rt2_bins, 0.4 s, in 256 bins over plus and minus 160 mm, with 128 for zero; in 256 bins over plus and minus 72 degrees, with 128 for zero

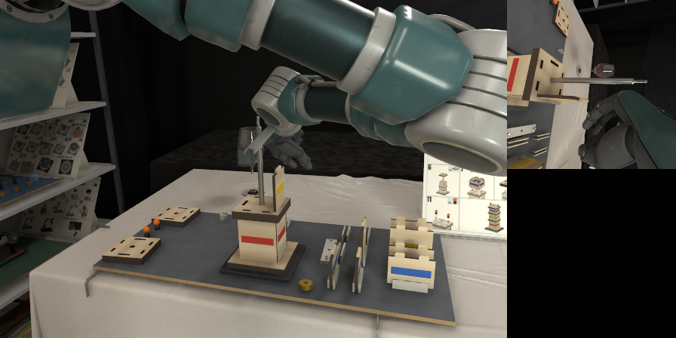R 514 -225 272, 57 -40 -72, 61 79 4, 20, tips 15 29 124, 24 64 126, 7 64 125, -10 40 66, -22 39 59. Base. Camera -257 -406 498, 90 33 -29, 33 -94 -5

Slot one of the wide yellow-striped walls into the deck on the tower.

0 153 75 99 127 129 99 202 128 128 128 128 128 128 128 128 128 128 128 128 128 128 128 128 128 128
